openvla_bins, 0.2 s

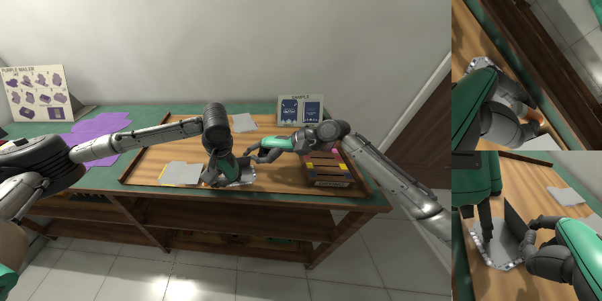R 113 51 517, -23 77 59, -68 -56 47, 0, tips 33 78 94, 29 109 121, 6 40 64, -10 37 58, -22 38 54. L -44 92 481, -56 47 68, -82 -41 -39, 12, tips 16 -32 124, 21 -59 127, 4 -58 126, -20 -133 107, -20 -37 55. Base. Head 18 29. Camera 1204, -7 -74 -67

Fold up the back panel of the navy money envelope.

128 129 126 128 128 128 0 128 128 128 128 128 128 128 128 128 128 128 128 128 128 128 128 128 128 128 128 128 0 128 128 128 128 128 128 128 128 128 128 128 128 128 128 128 128 128 128 128 128
